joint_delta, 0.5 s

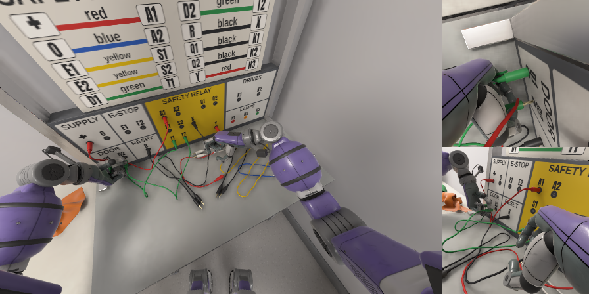R joints 42 17 -25 93 78 -70 -32, 438 30 917, -21 51 -84, 46 81 38, 11, tips 17 28 107, 17 66 108, 6 43 74, -10 40 66. L joints 7 37 18 105 61 -73 130, 439 357 877, 73 -60 -32, 18 -29 94, 0, tips 14 -37 105, 18 -58 108, 6 -45 63, -10 -43 56. Torso joints 479. Base. Head 0 52. Camera 135 -1 1362, 62 0 -79, 0 -100 0

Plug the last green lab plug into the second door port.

R501498499495500500498500i500500500m500500500r500500500 L530509487470502502488501t507481488i505520487m500500500r500500500
